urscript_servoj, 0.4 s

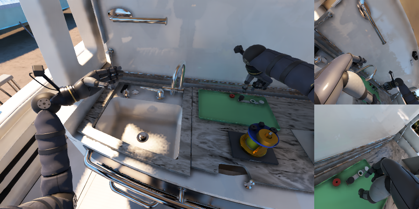R joints 91 33 -97 58 57 -86 96, 706 -366 109, 3 2 -100, 37 -93 -1, 19, tips 15 22 124, 15 70 125, 6 43 74, -10 40 66, -22 40 59. L joints 15 14 21 118 80 -70 55, 519 204 256, 14 -99 7, -99 -13 7, 96, tips 15 12 123, 21 -106 124, 4 -106 125, -13 -107 122, -28 -104 102. Torso joints 730. Base. Camera 130 10 542, 69 9 -72, 12 -99 0
servoj([1.5846, 0.5748, -1.6948, 1.0049, 1.0000, -1.4964, 1.6803]) # right
rq_move(203) # right
set_thumb([0.015, 0.022, 0.124]) # right
set_index([0.015, 0.070, 0.125]) # right
set_middle([0.006, 0.043, 0.074]) # right
set_ring([-0.010, 0.040, 0.066]) # right
set_little([-0.022, 0.040, 0.059]) # right
servoj([0.2570, 0.2439, 0.3687, 2.0517, 1.3911, -1.2254, 0.9660]) # left
rq_move(0) # left
set_thumb([0.015, 0.012, 0.123]) # left
set_index([0.021, -0.106, 0.124]) # left
set_middle([0.004, -0.106, 0.125]) # left
set_ring([-0.013, -0.107, 0.122]) # left
set_little([-0.028, -0.104, 0.102]) # left
set_torso([0.730])
set_base([0.000, 0.000, 0.0000])

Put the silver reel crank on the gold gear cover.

servoj([1.5207, 0.4291, -1.6963, 0.7206, 0.9961, -1.4357, 1.6212]) # right
rq_move(204) # right
set_thumb([0.015, 0.023, 0.125]) # right
set_middle([0.006, 0.044, 0.073]) # right
set_little([-0.021, 0.039, 0.060]) # right
servoj([0.2577, 0.2444, 0.3686, 2.0526, 1.3918, -1.2261, 0.9666]) # left
set_base([0.000, 0.000, -0.0002])
